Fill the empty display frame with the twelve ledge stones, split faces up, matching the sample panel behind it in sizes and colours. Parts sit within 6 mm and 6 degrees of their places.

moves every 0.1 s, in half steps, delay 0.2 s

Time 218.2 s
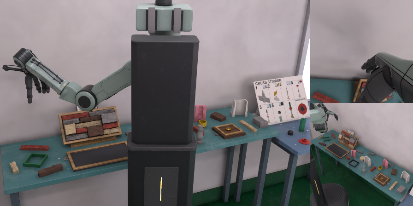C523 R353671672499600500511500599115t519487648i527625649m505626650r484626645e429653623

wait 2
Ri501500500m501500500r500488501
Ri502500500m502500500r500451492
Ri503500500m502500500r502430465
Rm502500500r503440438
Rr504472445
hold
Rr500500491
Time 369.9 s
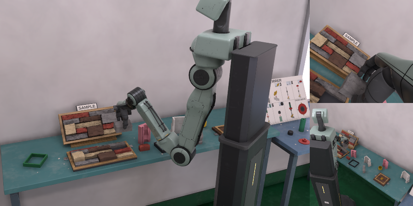C523 R460710674493599516463483591051t519518649i531588650m508588650r486552568e538717613

R498550496498498501500
R502524499
hold
hold
R500498500
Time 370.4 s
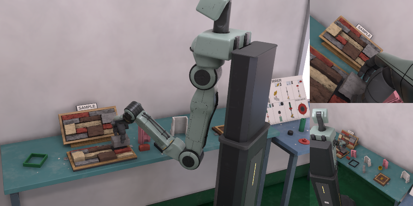C523 R458726670495599513459486590051t520518649i531588650m508588650r486552568e546718609

R500500500497500499500
R498502505492500497500
R497504508489500494500
R497506508486500493500
R495506509484500494500
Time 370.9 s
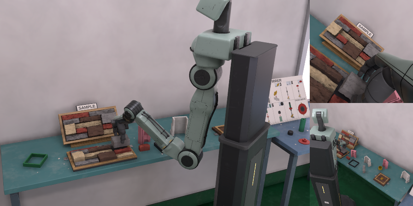C523 R458727670496599509459490591051t520518649i531588650m508588650r486552568e545718610

R496506506489500496500
R499506503t501525495
R503506496
R505506496
R502506495
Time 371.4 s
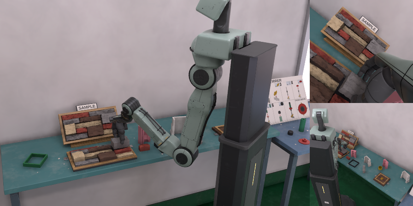C523 R458729671500600500459500591051t520518649i531589650m508588650r486552568e540717613

R500508496
R501508497
R499506498
R497506499
R495508498
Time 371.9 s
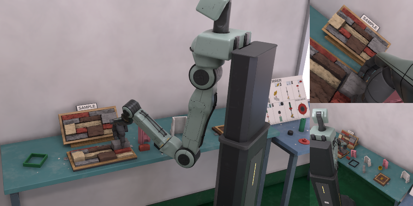C523 R458732670500600500459500591051t520518649i531589650m508588650r486552568e542717612

R497508499
R500508500
R502508499
R502506499
hold
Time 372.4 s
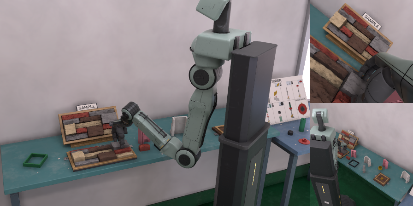C523 R457735670500600500459500591051t520518649i531589650m508588650r486552568e543717612

R500500500
hold
R500502500t501522496i499488498m500489497
Rt500510499i499495499m500495499
R500504500t501500500i500501500m499500500
Rt500499500m500501500
hold
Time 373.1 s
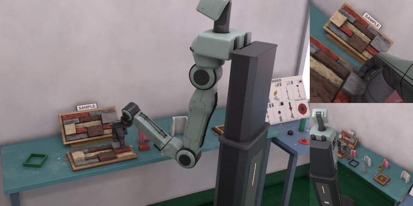C523 R457735670500600500459500591052t519518649i530589650m508589650r486552568e543717611

Rt500499500i500501500m500501500
Rt500498500i500502500m500501500
R502484499504500503500t500494500i500506500m500506499r500499502
R504458498506498508500t500491500i500508500m500509499r500498506
R509446500510490511500t500495500m500507500r500499506
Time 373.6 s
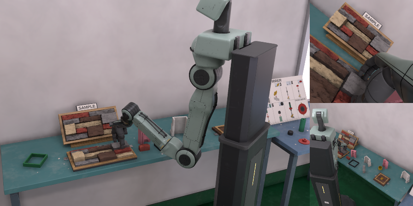C523 R457735670500600500459500591056t519516649i531592650m508592650r486552568e543717612

R517452503511480510500t500501500m500503500r500499507
R523462507511474508500r500499506
R524474509509470505500r500498505
R524478509510468502500
R524480509510468502500
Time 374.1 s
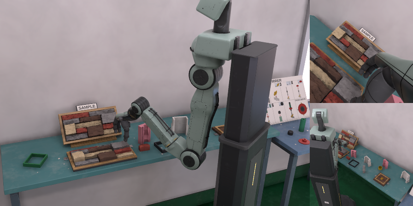C523 R461723671490599508445488583067t519512649i531599650m508599650r486549578e548718609

R524480509510468502500
R525480510510468502500
R525480510510470502500
R524480509509470500500
R523480507511468499500
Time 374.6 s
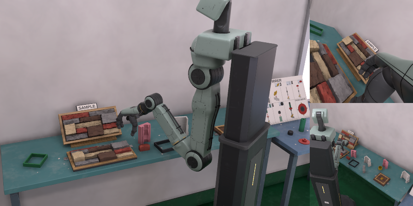C523 R468717674485598514423479560067t519513649i531599650m508599650r486548579e554718606

R524480509511468499500
R524480509510470498500
R522480510510470498500
R522480510510470498500
R522480510510470498500
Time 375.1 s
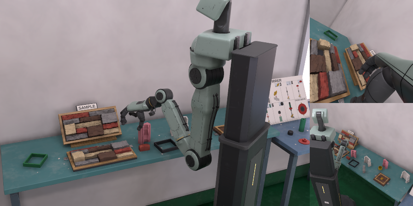C523 R474711677481596519408475532067t519513649i531599650m508599650r486548579e554718607

R521484508509474496500
R517486508507478497500
R511492504504486498500
hold
R500500500
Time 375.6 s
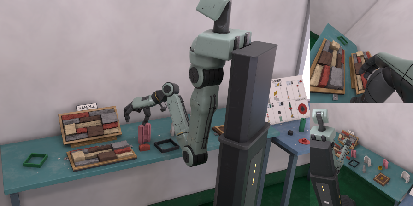C523 R479706679477595522403475505067t519513649i531599650m508599650r486548579e551718614

hold
hold
R500496500
R500488500e498488501
R500478500e500476500
R500468500e502466499
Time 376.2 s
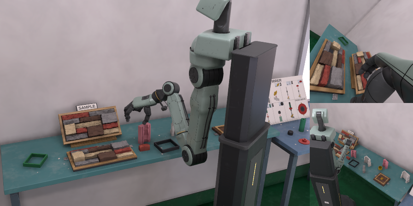C523 R480706679477595522403476505067t519513649i531599650m508599650r486548579e550718615

R500460500e499460503
R500450500e496458506
R500450500e497458508
R500456500e499460503
R500460500e500460500
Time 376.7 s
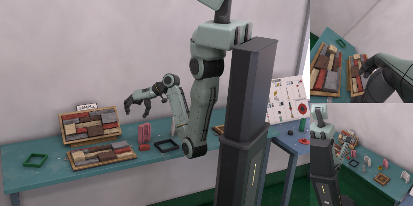C523 R480694679477595522403476505067t519513649i531599650m508599650r486548579e550709616

R500460500e500460500
R500462500e502460499
R500462500e500460500
R500462500e500460500
R500460500e500460500
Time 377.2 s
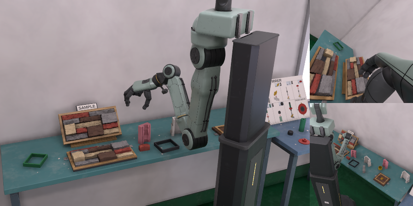C523 R480683679477595522403476505067t519513649i531599650m508599650r486548579e549697616

R500460500e500460500
R500462500e500460500
R500462500e500460500
R500462500e500460500
R500462500e500460500
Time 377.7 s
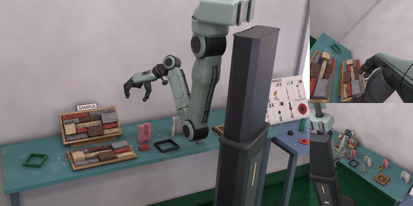C523 R480672679477595522403476505067t519513649i531599650m508599650r486548579e549686616

R500460500e500460500
R500462500e500460500
R500462500e500460500
R500462500e500460500
R500464500e501460497
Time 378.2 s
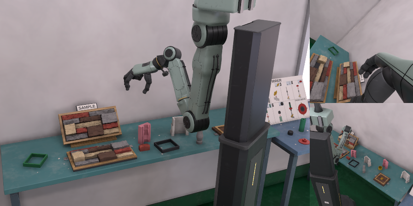C523 R480661679477595522403476505067t519513649i531599650m508599650r486548579e549675616

R500472500e505462491
R500484500e505474491
hold
hold
hold
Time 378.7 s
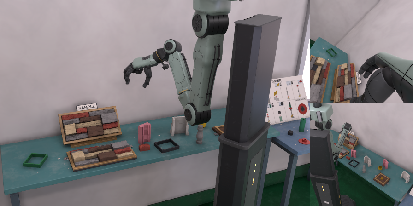C523 R480654679477595522403476505067t519513649i531599650m508599650r486548579e550665615

hold
hold
R501512497501490497500t500502500i500498500m500498500
R502526495505480496500t500506500i500495500m500495500
R501538493506474495500t500509500i500492500m500491500
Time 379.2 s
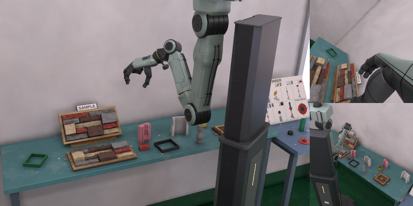C523 R479654679477595522403476504067t519513649i531599650m508599650r486548579e550665615

R503546492506472493500t500511500i500490500m500490500
R505548491505468491500t500499500i500499500m501500500
R505548491505468491500t500505499i500496499m500498499r500500499
R505550491506468493500t500499500i500497500m500498500r500500501
R506550489507466492500t500504500i500495500m500495500
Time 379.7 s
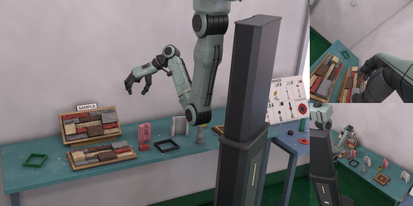C523 R480666677478595521404483476050t519521649i531591650m508591650r486548579e551665614

R507550488507466492500t500503500i500496500m500496500r500500501
R506550489507468492500t500505500m500499500r500500499
R507550488507468490500t501513498i499494499m500495499r500500497
R509550487507468490500t500501500i500500501m500499500r501500500
R509550487507468492500t500504500i500498500m500497500r501500500
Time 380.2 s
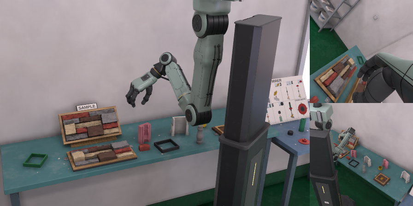C523 R482681674478595521416493446039t520527648i531585650m508586649r486548579e551666614

R510550484507468492500t499495501i501503500m500501501r500500502
R510548484507468492500
R510548484507468492500i500502500
R512550483507468492500m500501500
R512550483507468492500t500499500
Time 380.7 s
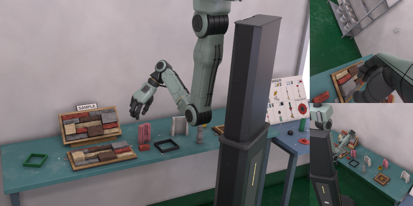C523 R485695670479595521437503422037t519528649i531585650m508584650r487548580e551666613

R514550482507468492500
R515550480509468491500
R515550480510468493500
R515550480508468494500
R517548479508468494500
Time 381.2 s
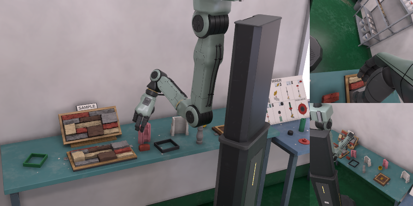C523 R489709665479595522465514407039t519527649i531585650m508585650r487548580e551666611

R515546480510470493500
R514542482508474494500
R513532485506478495500
R507518492503488496500
hold
